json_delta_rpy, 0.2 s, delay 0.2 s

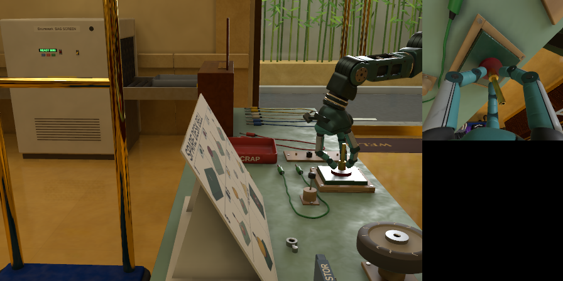R 566 -205 941, -20 19 -96, -71 65 28, 28, tips 0 -22 153, 19 11 152, -19 11 153. Base. Camera 1565 260 1323, -69 -66 -29, -69 73 0

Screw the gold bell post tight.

{"arm": {"grip": 0.14, "thumb": {"thumb_x": 0.0, "thumb_y": 6.1, "thumb_z": 0.0}, "index": {"index_x": -4.0, "index_y": -3.3, "index_z": 0.0}, "middle": {"middle_x": 5.6, "middle_y": -3.0, "middle_z": 0.0}}}
